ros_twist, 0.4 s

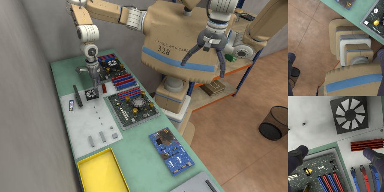R 334 -345 83, 0 2 -100, -83 -56 -1, 87, tips 0 -53 146, 0 51 146. L 278 153 353, 0 0 -100, 0 -100 0, 126, tips 0 75 146, 0 -74 147. Base. Camera 846 180 719, -64 -30 -71, -45 89 3

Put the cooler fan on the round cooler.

right_twist: {linear: {x: 0.016, y: -0.124, z: -0.103}, angular: {x: -0.01, y: -0.01, z: 0.56}}
right_gripper: {position: 0.087}
right_thumb: {thumb_x: 0.000, thumb_y: 0.000, thumb_z: 0.000}
right_index: {index_x: 0.000, index_y: 0.000, index_z: 0.000}
left_twist: {linear: {x: 0.001, y: 0.000, z: 0.000}, angular: {x: 0.00, y: 0.00, z: 0.00}}
left_gripper: {position: 0.126}
left_thumb: {thumb_x: 0.000, thumb_y: 0.000, thumb_z: 0.000}
left_index: {index_x: 0.000, index_y: 0.000, index_z: 0.000}
cmd_vel: {linear: {x: 0.000, y: 0.000}, angular: {z: 0.000}}
